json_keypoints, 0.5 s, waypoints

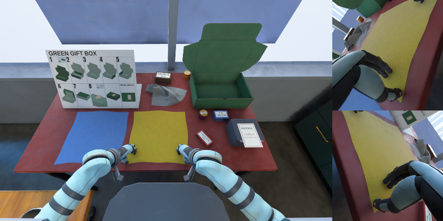R 298 -75 812, 0 0 -100, 86 50 0, 34, tips 13 16 104, 18 63 105, 3 62 105. L 299 159 813, 1 -1 -100, -87 49 -1, 34, tips 13 -16 104, 18 -63 105, 4 -63 105. Base. Head 0 52. Camera 84 0 1464, 58 0 -81, 0 -100 0
{"right": {"points": [297.6, -75.2, 932.5, 274.3, -89.0, 812.5, 320.9, -61.9, 812.5], "thumb": [12.6, 16.0, 104.3], "index": [17.7, 62.8, 104.9], "middle": [3.5, 62.3, 105.1]}, "left": {"points": [297.9, 159.4, 933.2, 275.3, 171.9, 812.9, 322.1, 145.3, 813.4], "thumb": [12.7, -16.2, 104.3], "index": [17.7, -62.8, 105.0], "middle": [3.5, -62.6, 105.1]}, "base": [0.0, 0.0, 0.000], "head": [-0.002, 0.909]}

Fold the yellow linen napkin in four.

{"right": {"points": [297.8, -75.8, 929.0, 274.7, -89.5, 809.0, 321.1, -62.6, 809.0], "thumb": [12.7, 17.9, 104.2], "index": [17.7, 60.8, 104.9], "middle": [3.5, 60.3, 105.0]}, "left": {"points": [296.9, 159.1, 930.8, 274.7, 171.5, 810.5, 320.8, 145.4, 811.0], "thumb": [12.6, -18.5, 104.2], "index": [17.7, -60.8, 105.0], "middle": [3.6, -60.3, 105.1]}, "base": [-0.2, -0.2, 0.000]}
